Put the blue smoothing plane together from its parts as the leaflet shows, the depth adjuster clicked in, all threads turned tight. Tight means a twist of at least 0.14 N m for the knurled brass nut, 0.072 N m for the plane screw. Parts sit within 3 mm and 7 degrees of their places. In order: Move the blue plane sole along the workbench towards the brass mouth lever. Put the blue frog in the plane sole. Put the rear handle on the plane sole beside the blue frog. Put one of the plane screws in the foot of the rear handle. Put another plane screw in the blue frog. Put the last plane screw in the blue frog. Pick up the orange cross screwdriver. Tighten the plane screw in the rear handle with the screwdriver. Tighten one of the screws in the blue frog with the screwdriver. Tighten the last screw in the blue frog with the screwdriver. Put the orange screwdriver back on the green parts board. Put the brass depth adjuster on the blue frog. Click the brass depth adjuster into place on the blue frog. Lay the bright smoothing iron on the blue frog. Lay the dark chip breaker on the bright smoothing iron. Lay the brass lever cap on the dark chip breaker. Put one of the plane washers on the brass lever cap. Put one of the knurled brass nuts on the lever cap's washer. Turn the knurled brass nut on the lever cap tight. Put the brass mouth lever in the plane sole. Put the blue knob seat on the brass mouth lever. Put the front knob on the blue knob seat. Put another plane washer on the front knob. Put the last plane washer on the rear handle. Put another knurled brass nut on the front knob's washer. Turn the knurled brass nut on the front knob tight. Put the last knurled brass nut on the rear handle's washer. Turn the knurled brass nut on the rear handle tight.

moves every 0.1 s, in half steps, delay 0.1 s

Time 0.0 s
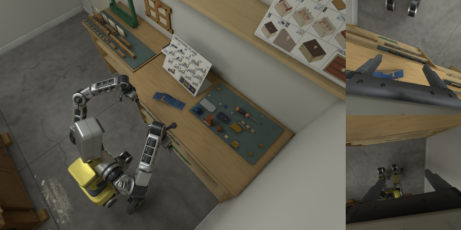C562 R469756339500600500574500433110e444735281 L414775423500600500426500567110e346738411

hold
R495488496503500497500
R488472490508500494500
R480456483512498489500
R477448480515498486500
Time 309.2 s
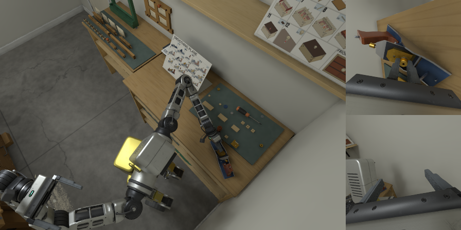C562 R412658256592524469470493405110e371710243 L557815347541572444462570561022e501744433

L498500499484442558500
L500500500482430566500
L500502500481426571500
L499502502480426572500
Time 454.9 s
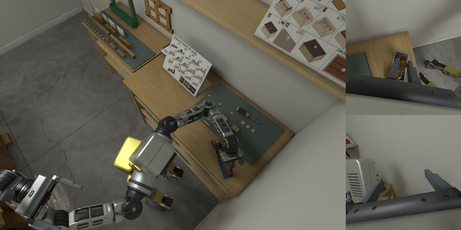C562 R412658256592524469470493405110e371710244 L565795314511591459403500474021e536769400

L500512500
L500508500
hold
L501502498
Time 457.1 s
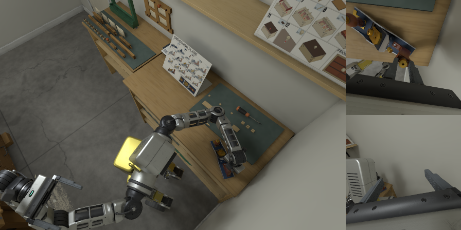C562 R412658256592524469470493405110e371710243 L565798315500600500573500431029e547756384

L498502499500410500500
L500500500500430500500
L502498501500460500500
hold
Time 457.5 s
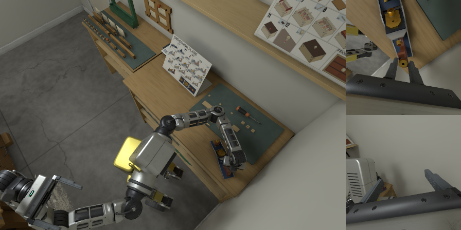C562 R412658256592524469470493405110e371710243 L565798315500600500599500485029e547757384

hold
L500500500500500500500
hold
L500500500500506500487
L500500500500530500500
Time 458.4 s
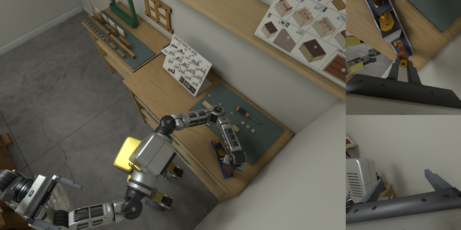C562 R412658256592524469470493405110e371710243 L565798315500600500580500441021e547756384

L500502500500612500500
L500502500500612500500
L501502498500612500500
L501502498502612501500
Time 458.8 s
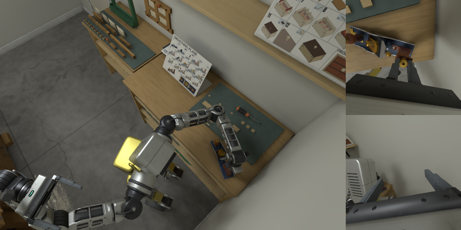C562 R412658256592524469470493405110e371710243 L565798315500600500510500400021e547755384

L501500498500612500500
L501500498500614500500
L501500498500614500500
L501500498499612502500
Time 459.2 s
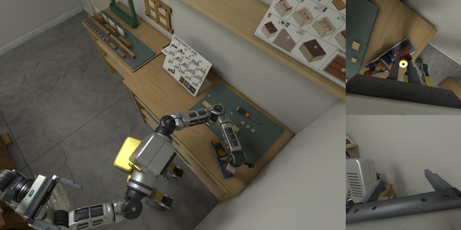C562 R412658256592524469470493405110e371710243 L565798315500600500432501427021e547754384

L501502498499612502500
L500500500500612500500
L500500500500612500500
L500500500500612500500
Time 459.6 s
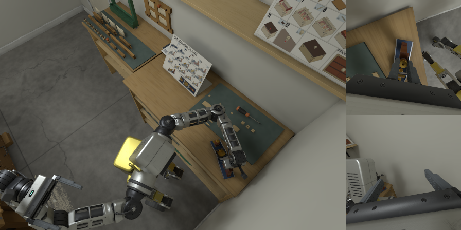C562 R412658256592524469470493405110e371710243 L565798315500600500400500502020e547753384

L500500500500612500500
L500500500500614500500
L500500500500614500500
L500500500500612500500
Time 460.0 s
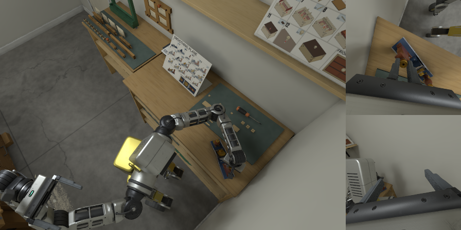C562 R412658256592524469470493405110e371710243 L565798315500600500436500577020e547753385

L500500500502612501500e501492498
L501500498502612501500
L501500498500612500500
L501500498500612500500
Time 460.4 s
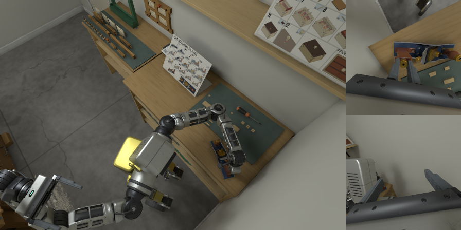C562 R412658256592524469470493405110e371710243 L565798315500600500514500599020e547752385

L501500498500610500500
L501500498500596500500
L501500498500574500500
L501500498500542500500
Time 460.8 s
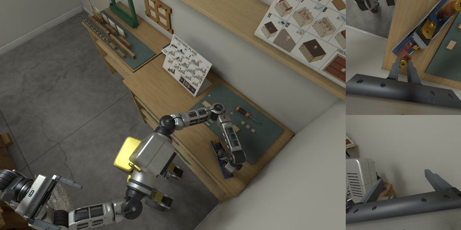C562 R412658256592524469470493405110e371710243 L565798315500600500578500562020e547751385

hold
L501500498500502500500
hold
L501500498500494500510
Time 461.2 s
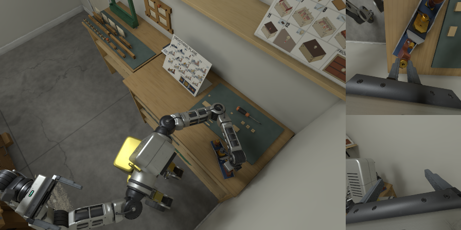C562 R412658256592524469470493405110e371710243 L565798315500600500585500552020e547751385

L500500497500470500509
L500500497500440500500
L500502500500414500500
L502500501500396500500
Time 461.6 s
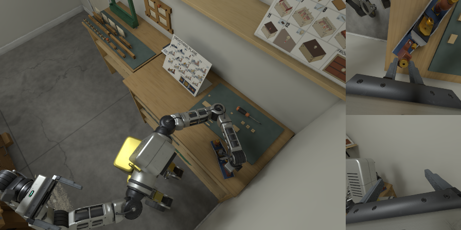C562 R412658256592524469470493405110e371710243 L565798315500600500565500576029e547752384

L500500500500390500500e500494503
L500500500500388500500
L500500500500388500500
L499500502500388500500
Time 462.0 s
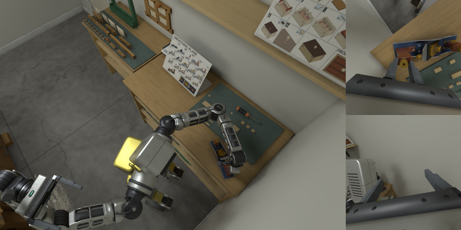C562 R412658256592524469470493405110e371710244 L565798315500600500489500599029e547751385

L499500502500388500500
L500500500500386500500
L500500500500386500500
L500500500501388498500
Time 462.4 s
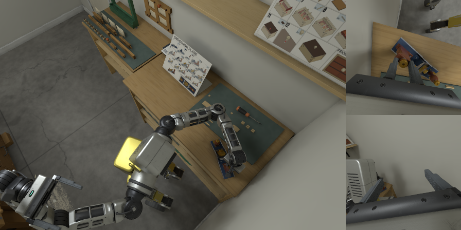C562 R412658256592524469470493405110e371710244 L565798315499600500418500557029e547753385

L500500500501388498500
L500500500498388499500
L500500500498388499500
L500500500500388500500
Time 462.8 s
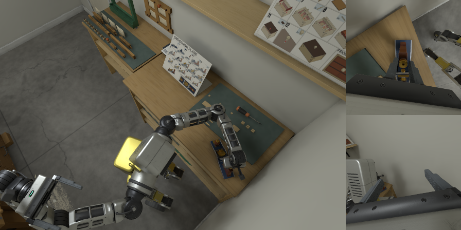C562 R412658256592524469470493405110e371710244 L565798315500600499403500477029e547754385

L500500500500388500500
L500500500500388500500
L500500500500388500500
L500500500500388500500
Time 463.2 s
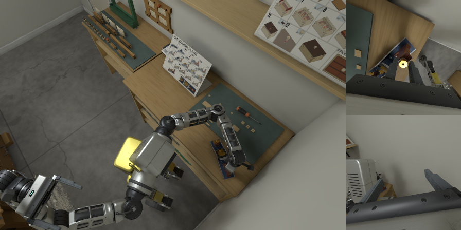C562 R412658256592524469470493405110e371710244 L565798315500600500444500417029e547754384

L500500500500388500500
L500500500500388500500
L500500500500388500500e501496496
L500500500500388500500
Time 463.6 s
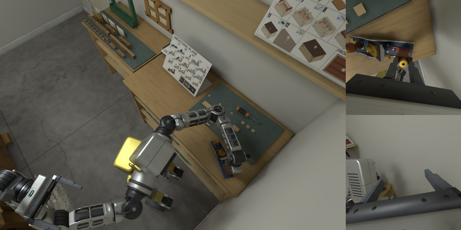C562 R412658256592524469470493405110e371710244 L565798315500600500534500406029e547755384

L500500500500388500500
L500502500500390500500
L500500500500404500500
L500500500502426501500
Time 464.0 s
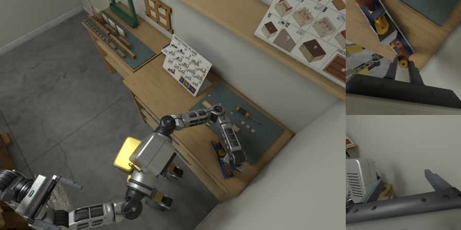C562 R412658256592524469470493405110e371710243 L565798315500600500592500461029e547756384

L498500499502458501500
L498500499500486500500
L500500500
hold
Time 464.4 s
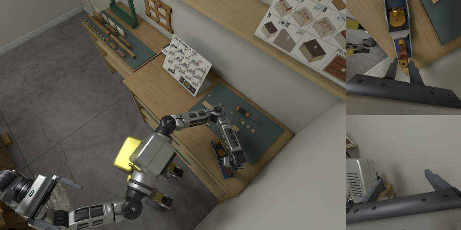C562 R412658256592524469470493405110e371710243 L565798315500600500599500487029e547757384

L500500500500504500487
L500500500500530500500
L500500500500560500500
L500500500500586500500
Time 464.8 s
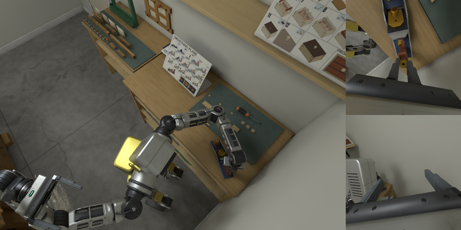C562 R412658256592524469470493405110e371710243 L565798315500600500596500472020e547756384

L500500500500602500495
L500500500500610500500
L500500500500612500500
L500500500500612500500
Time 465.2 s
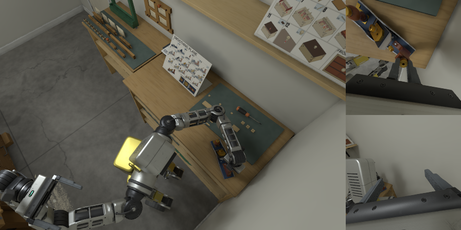C562 R412658256592524469470493405110e371710243 L565798315500600500550500413020e547755384

L500500500500612500500
L501500498502614501500
L501500498502614501500
L501500498500612500500
